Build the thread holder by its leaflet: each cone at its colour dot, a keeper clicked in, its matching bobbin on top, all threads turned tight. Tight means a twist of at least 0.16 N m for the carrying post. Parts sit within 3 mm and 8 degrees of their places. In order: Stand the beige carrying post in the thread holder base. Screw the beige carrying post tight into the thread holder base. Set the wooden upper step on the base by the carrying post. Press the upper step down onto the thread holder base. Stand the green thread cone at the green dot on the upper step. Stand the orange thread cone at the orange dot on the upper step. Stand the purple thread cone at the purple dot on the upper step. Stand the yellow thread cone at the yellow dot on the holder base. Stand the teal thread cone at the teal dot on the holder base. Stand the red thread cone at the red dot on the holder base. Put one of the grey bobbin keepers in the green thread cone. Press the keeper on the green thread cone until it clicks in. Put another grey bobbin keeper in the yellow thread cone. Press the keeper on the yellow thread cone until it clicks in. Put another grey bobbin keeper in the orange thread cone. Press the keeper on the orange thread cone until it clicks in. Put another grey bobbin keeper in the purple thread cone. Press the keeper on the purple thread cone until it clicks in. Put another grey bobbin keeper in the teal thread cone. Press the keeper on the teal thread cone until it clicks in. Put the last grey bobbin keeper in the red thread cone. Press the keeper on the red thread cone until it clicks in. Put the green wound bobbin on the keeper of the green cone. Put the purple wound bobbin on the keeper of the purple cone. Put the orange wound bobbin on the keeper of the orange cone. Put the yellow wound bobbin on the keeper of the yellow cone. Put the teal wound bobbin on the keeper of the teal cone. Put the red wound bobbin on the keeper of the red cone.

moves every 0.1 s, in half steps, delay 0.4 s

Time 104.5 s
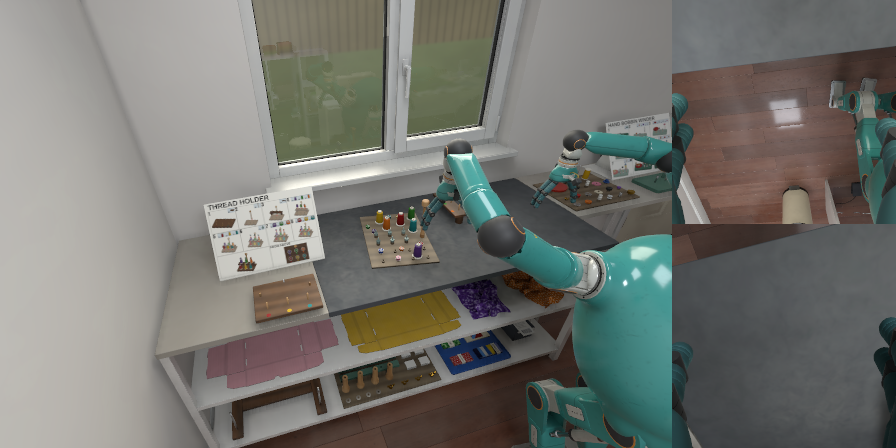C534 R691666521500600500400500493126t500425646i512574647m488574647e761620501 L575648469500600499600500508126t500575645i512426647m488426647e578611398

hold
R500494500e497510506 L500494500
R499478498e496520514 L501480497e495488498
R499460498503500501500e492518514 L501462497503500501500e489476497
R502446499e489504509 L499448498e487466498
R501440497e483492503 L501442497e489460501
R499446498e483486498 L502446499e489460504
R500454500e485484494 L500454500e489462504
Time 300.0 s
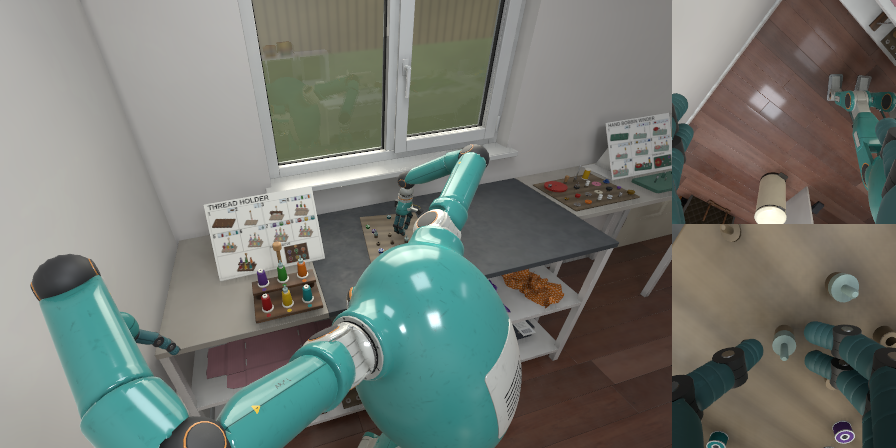C534 R557710549500600499435500424029t500476645i512522647m488522647e600612503 L399630333500600500560500580126t500575645i512426647m488426647e450594285

Rm500495500
Rt500505500i500495500m500495500
Rt500504500i500495500m500495500
Rt500504500i500495500m500495500
Rt500504500i500495500m500495500
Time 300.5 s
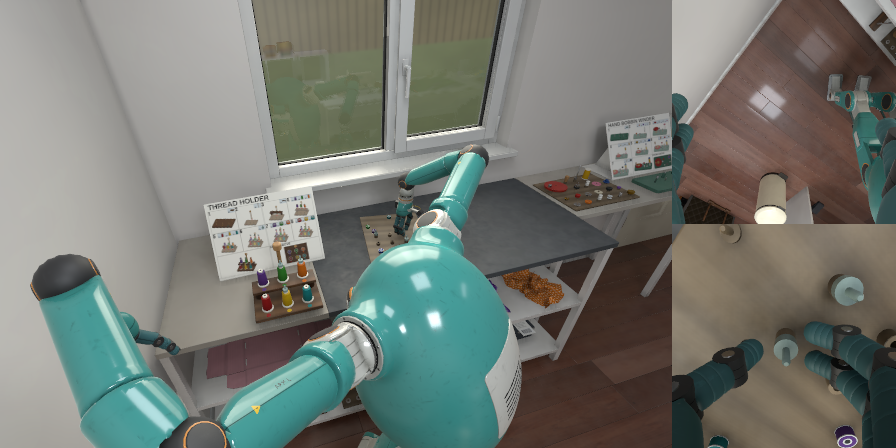C534 R558711549500600500435500424027t500477645i512521647m488522647e600612503 L399630333500600500560500580126t500575645i512426647m488426647e450594285

Rt500504500i500494500m500495500
Rt500504500i500494500m500494500
Rt500499500i500499500m500494500
Rt500502499i500497499m500498499
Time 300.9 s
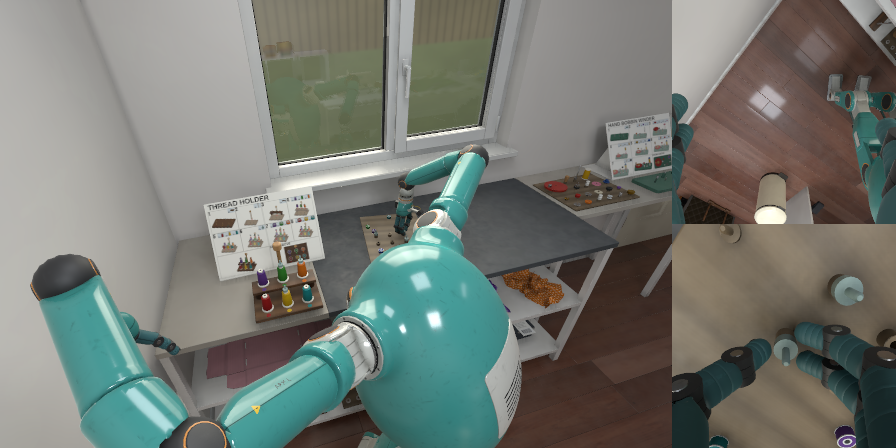C534 R558711549500600500435500424015t500483645i512515647m488515647e600612503 L399630333500600500560500580126t500575645i512426647m488426647e450594285

Rt500508497i500494497m500496497
Rt500511496i500492497m500495497
R500498500
R499482498i500492497m500494498
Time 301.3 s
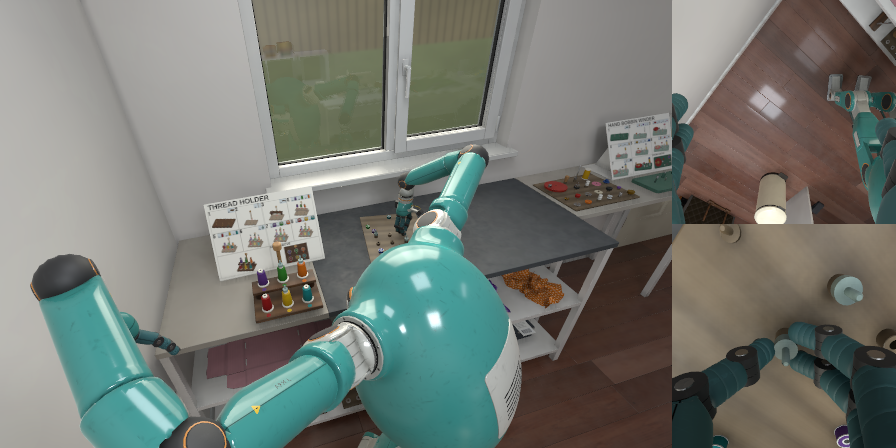C534 R558711549500600500435500424009t500485646i512511648m488511647e600612503 L399630333500600500560500580126t500575645i512426647m488426647e450594285

R494462497500498500500
R473444485500496500500
R449432469498492501500
R424430453498488501500
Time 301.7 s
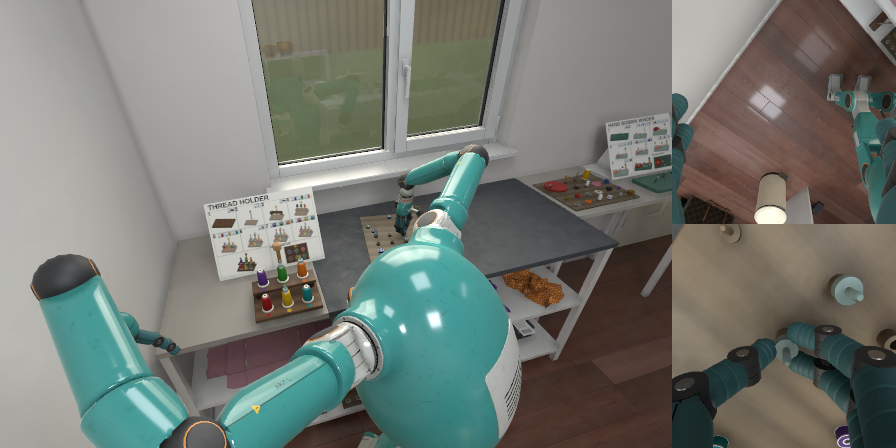C534 R558710549500600500435500424007t500486645i512511647m488510646e600612503 L399630333500600500560500580126t500575645i512426647m488426647e450594285

R408434446500486500500t500509496
R401440441500484500500t500511496i500491496m500493497
R398444440498482501500t500509496m500494497
R397446438498478501500t500510496m500493497
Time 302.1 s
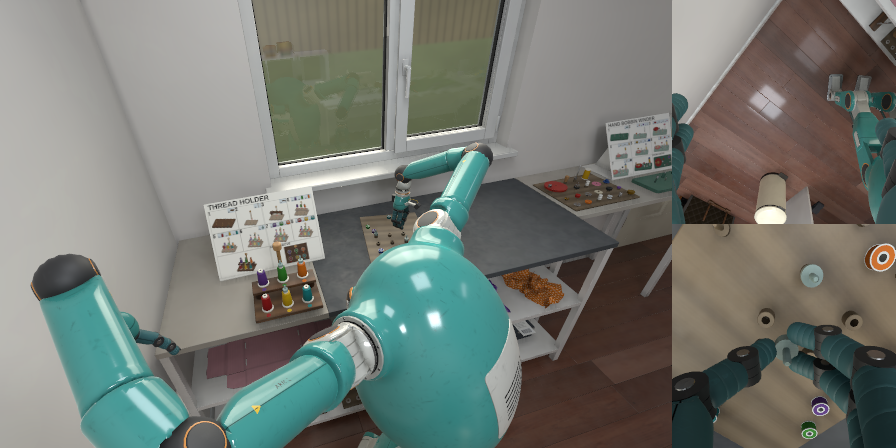C534 R552699546500600499438499422007t500486645i512510647m488510646e602609501 L399629333500600500560500580126t500575645i512426647m488426647e450594285

R397448438498478501500t500509497i500492497m500494498
R396450436498476501500t500508497e430510539
R396452436497476502500e417504537
R394450437498474501500t500509496
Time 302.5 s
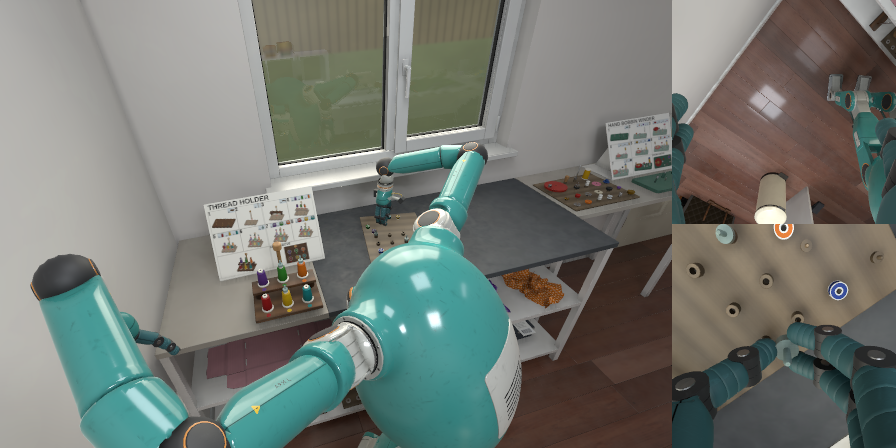C534 R531686533500600500447500415006t500487645i512510647m488510646e598610504 L399630333500600499560500580126t500575645i512426647m488426647e450594285

R396456436497474499500t500510496
R394452437498472501500t500508497
R394454437498472501500
R393456436498474501500
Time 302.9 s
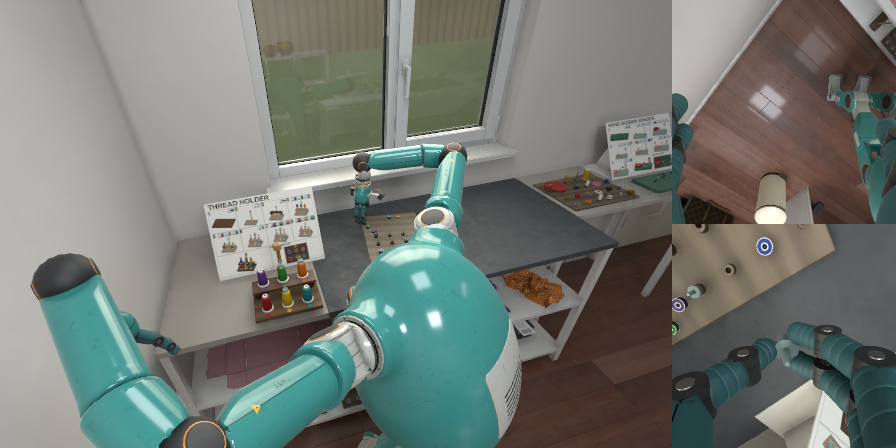C534 R509675520499600499463498407007t500487645i512510647m488510646e583613512 L399629333500600500560500580126t500575645i512426647m488426647e450594285

R393458436498474501500e382490493
R393462436498474501500e382486481
R392466434498474501500e381486470
R392472434498474501500e382490460
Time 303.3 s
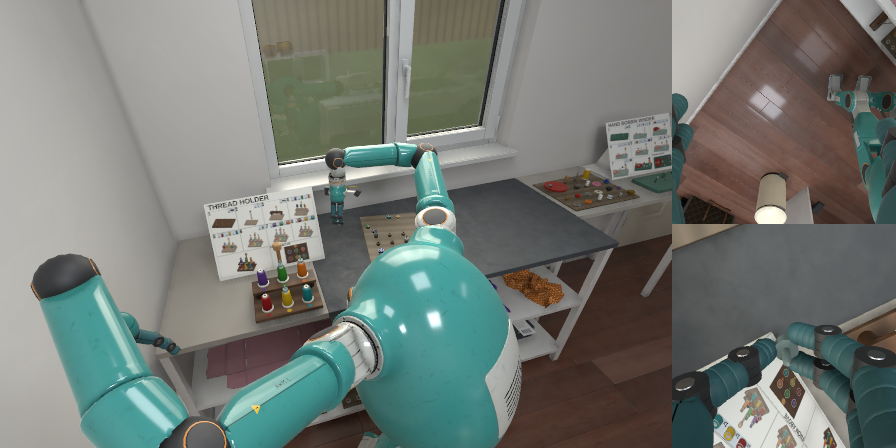C534 R489666508500600498480498402006t500487645i512510647m488510646e560613517 L399629333500600499560500580126t500575645i512426647m488426647e450594285

R391480435500476500500t500509496e385492449
R388486434501476502500e388492439
R389500431499478503500
R392522434498480501500t500510496i500491496m500493497
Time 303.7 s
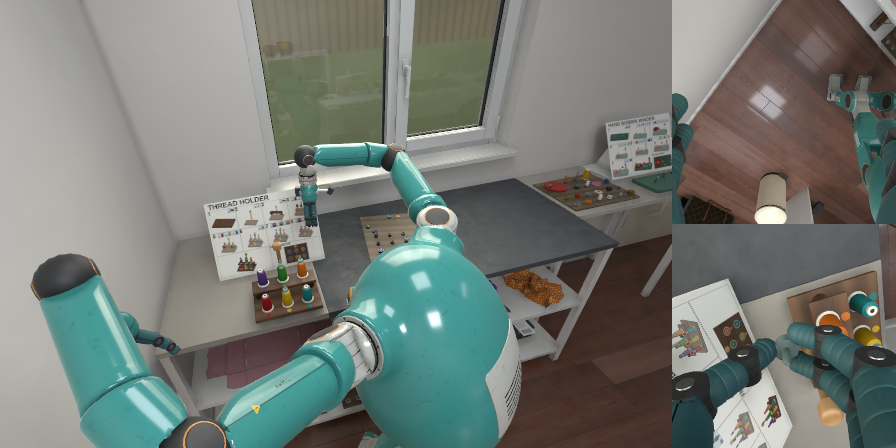C534 R463656492500600496502496400007t500487645i512510647m488510646e533611513 L399629333500600499560500580126t500575645i512426647m488426647e450594285

R398544440500482500500t500511495i500490495m500492496
R419572453501486502500t500512494i500489495m500491496
R443592468499488503500t500512495
R471586484499492503500e478540485
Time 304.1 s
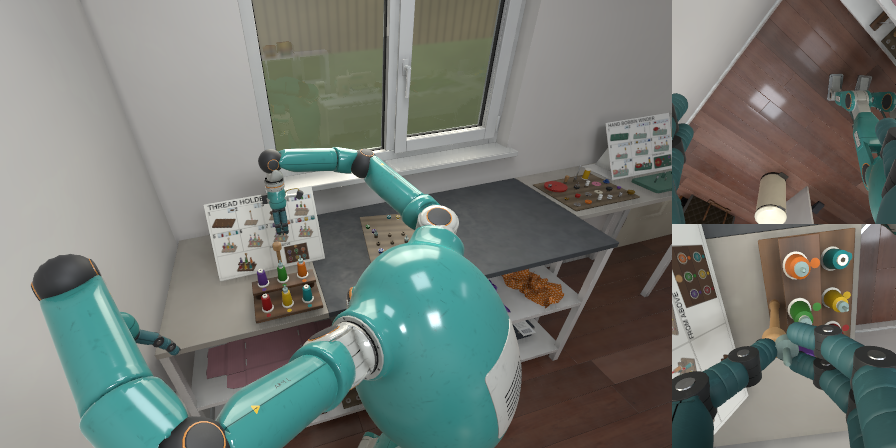C534 R439653477501600495520495402006t500487645i512510647m488510647e508610500 L399630333500600499560500580126t500575645i512426647m488426647e450594285

R488562495501496502500
R497530499501498502500
R500512500t500508497i500493497m500495498
hold
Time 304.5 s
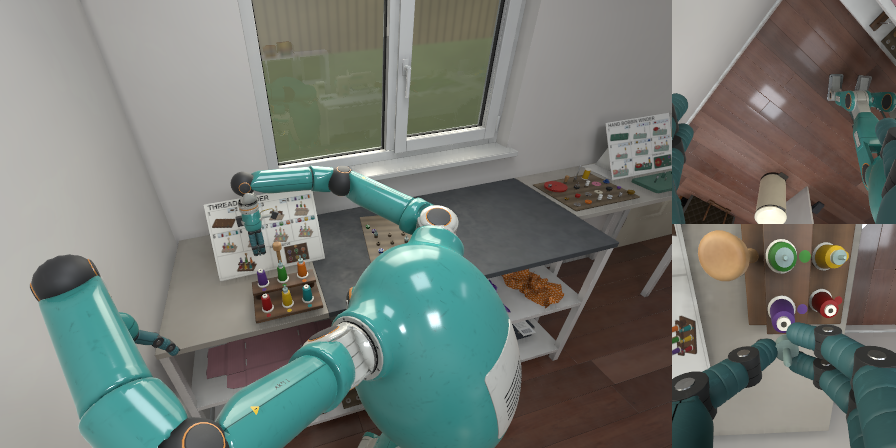C534 R421667466503600495531494405006t500487645i512510646m488510646e492618486 L399630333500600499560500580126t500575645i512426647m488426647e450594285

hold
hold
R500506500503500501500
R502510499505500502500
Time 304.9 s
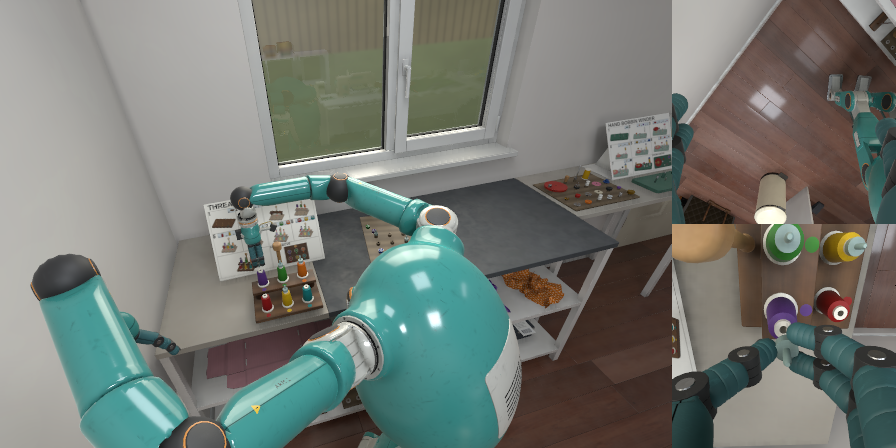C534 R420675466502600495533495406006t500487645i512510646m488510646e491622486 L399629333500600500560500580126t500575645i512426647m488426647e450594285

R502512499
R500510500
R500512500
R500512500
R500512500
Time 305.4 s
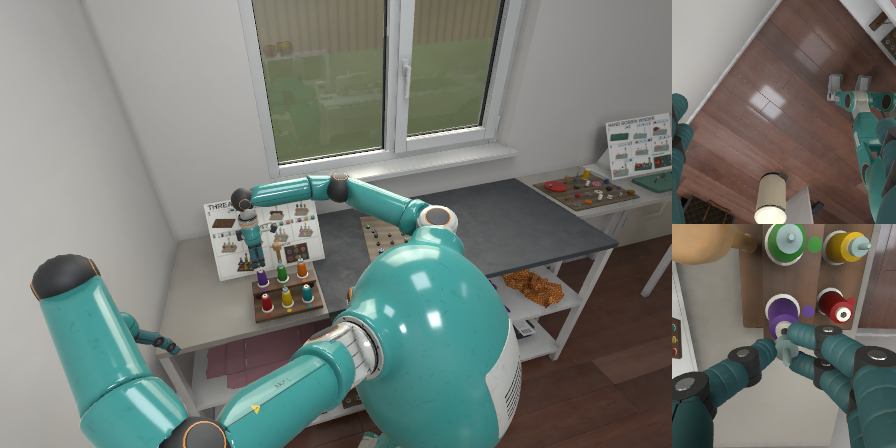C534 R420677466501600497533497406006t500487645i512510647m488510646e491622486 L399630333500600500560500580126t500575645i512426647m488426647e450594285

R500510500
R500510500
R500510500
R500510500
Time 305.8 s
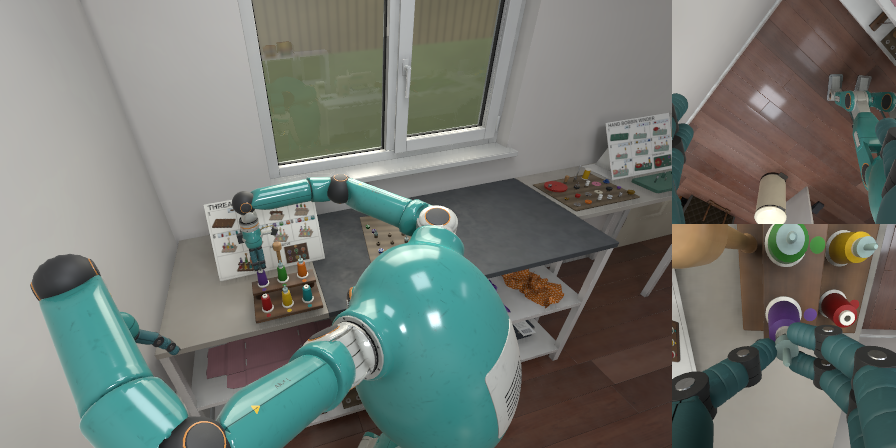C534 R420679466501600498533497406006t500487645i512510647m488510646e491623487 L399630333500600500560500580126t500575645i512426647m488426647e450594285

hold
hold
Rt500506497i500494498m500496498
Rt500502499i500498499m500499499
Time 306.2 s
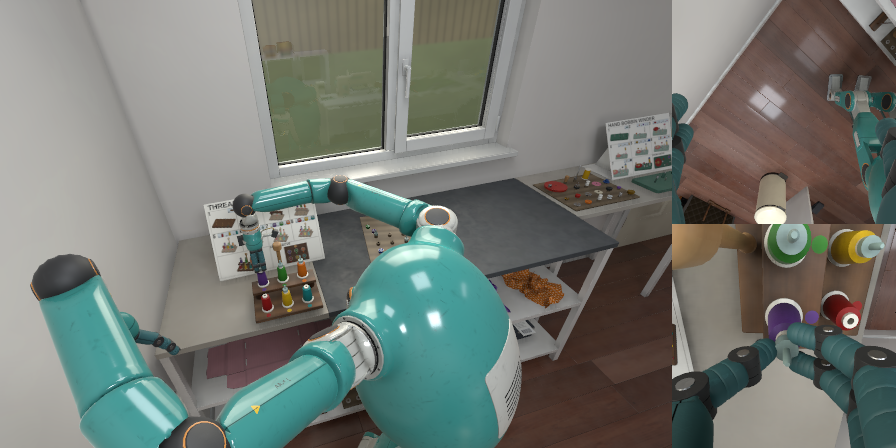C534 R420681466501600497533497406006t500487645i512510647m488510646e491625487 L399630333500600500560500580126t500575645i512426647m488426647e450594285

Rt500499500i500501500m500501500
Rt500498500i500502500m500502500
Rt500497500i500503500m500503500
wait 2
Rt500501500i500502500m500502500
R500498500t500501500i500502500
